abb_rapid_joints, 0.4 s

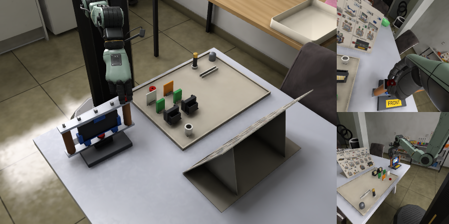R joints -19 2 114 -8 -79 12, 556 152 955, 1 0 -100, 100 10 1, 18, tips 17 37 148, 31 71 150, 8 76 150, -13 52 68. Torso joints 760. Base. Camera 1455 265 1778, -70 3 -71, 4 100 1
MoveAbsJ [-18.7,1.7,114.2,-8.0,-79.3,12.1], vmax, fine, tool0;
g_MoveTo 17.9;
Set_thumb [17.1,36.8,148.1];
Set_index [31.3,71.5,149.6];
Set_middle [7.6,76.1,150.2];
Set_ring [-13.4,52.1,67.6];
Set_torso [759.9];
Set_base [0.0,0.0,0.0];

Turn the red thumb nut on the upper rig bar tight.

MoveAbsJ [-25.4,3.8,111.9,-23.8,-86.5,36.7], vmax, fine, tool0;
g_MoveTo 2.6;
Set_thumb [23.6,60.6,140.1];
Set_index [28.7,60.6,145.9];
Set_middle [7.3,62.2,144.2];
Set_ring [-13.4,52.2,67.6];
Set_base [0.1,0.0,0.0];
